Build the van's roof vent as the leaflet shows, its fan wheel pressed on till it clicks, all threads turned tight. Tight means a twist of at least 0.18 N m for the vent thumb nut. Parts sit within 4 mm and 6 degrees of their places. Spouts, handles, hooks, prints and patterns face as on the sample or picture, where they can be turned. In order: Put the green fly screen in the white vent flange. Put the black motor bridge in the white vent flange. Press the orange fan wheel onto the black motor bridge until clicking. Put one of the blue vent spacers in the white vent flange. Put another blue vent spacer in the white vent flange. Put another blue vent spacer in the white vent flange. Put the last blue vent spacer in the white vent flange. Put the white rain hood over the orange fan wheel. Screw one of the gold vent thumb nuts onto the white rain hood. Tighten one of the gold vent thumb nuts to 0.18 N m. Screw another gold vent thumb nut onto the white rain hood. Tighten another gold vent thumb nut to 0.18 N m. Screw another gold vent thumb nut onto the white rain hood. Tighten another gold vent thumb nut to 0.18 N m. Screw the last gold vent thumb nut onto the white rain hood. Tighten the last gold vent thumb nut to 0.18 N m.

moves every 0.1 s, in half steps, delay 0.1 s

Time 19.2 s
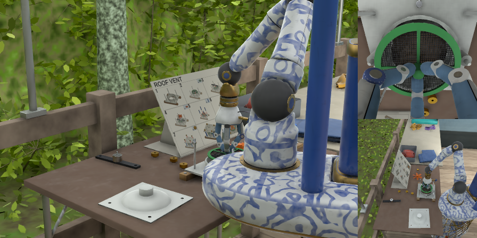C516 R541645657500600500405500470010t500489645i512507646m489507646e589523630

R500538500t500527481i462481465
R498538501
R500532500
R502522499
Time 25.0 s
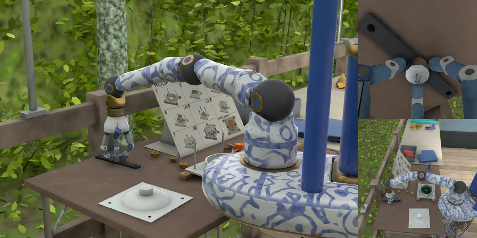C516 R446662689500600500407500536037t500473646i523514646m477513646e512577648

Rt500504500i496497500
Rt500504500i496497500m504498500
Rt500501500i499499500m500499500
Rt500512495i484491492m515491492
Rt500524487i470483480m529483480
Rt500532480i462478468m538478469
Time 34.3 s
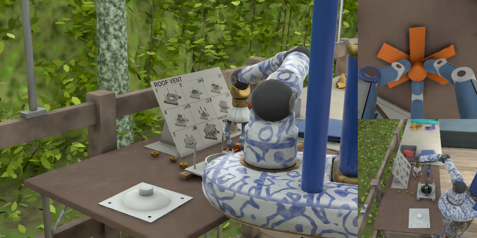C516 R558662722500600500448500414022t500481647i516509647m483510647e594572655

R500490500i462479467
R500470500t500530480m537478468
R497444493500502500500
R495422480
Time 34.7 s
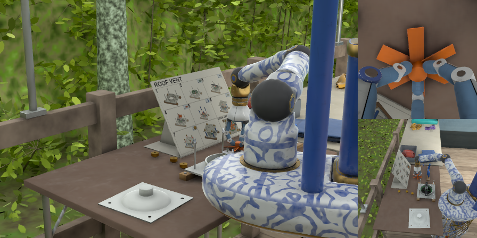C516 R558660722500600500448500414019t500483646i515508646m484510646e594570654

R493414466500502500500
R486414451500504500500
R484416443498506501500
R484418439498506501500
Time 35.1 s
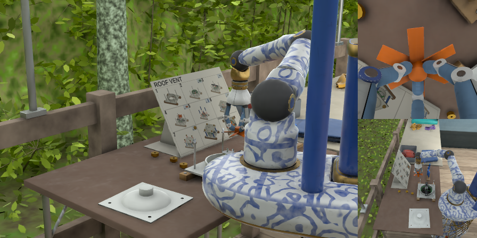C516 R556642715500600501446501416019t500484646i515508646m484510646e598557649

R482426431497506499500
R480440421497506499500
R477458411498506501500
R476478403498508501500
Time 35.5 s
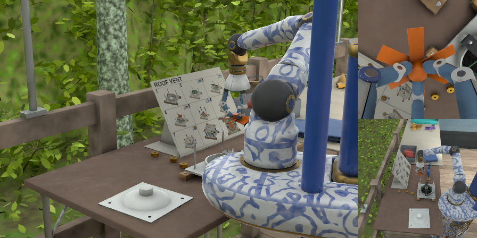C516 R552626700501600501443501418019t500484646i515508646m484510646e601542639

R472492400498508501500e505450455
R472498400496508502500e501454455
R475504401496508502500e501462460
R476512403498508501500
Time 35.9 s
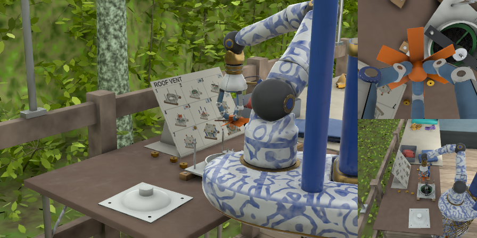C516 R546623679500600501438501422019t500484645i515508646m484510646e603531629

R477522414498508501500
R480534430498506501500t500529481i462480467m536477467
R486542451496504502500
R492544475
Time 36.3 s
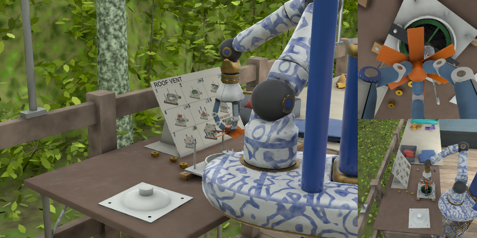C516 R541628660501600501434501425019t500484645i515509646m484510646e601525623

R497532490
R498514496500500500500
hold
hold
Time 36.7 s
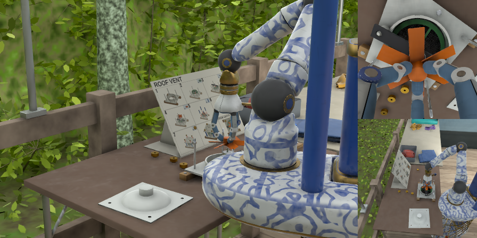C516 R540635657500600500433500426019t500483646i515509646m484510646e600527626

hold
R503508501499502503500
R504516503499506503500
R503520501
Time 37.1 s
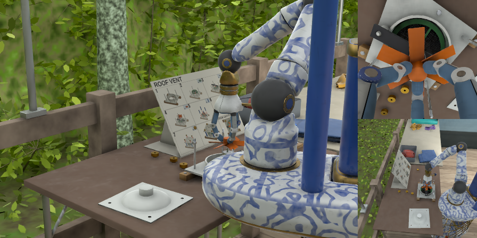C516 R540636657499600499432499426019t500483646i515509646m484510646e600527626

R500518500
R500516500
R500512500501500502500
R500506500
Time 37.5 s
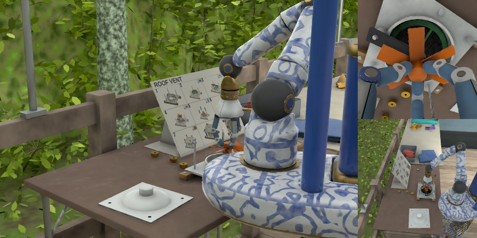C516 R541640657499600499431499428019t500483646i515509646m484510646e600529629

hold
hold
R500506500
R500512500
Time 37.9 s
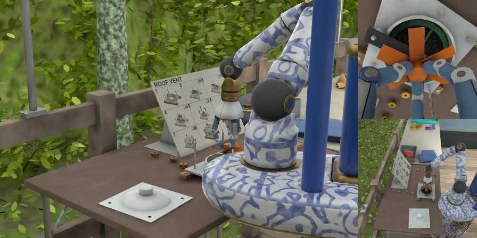C516 R541641657498600500431498428019t500483646i515509646m484510646e600529629

R500514500
R500520500
R500522500t500530480i464479468m537478468
R500522500
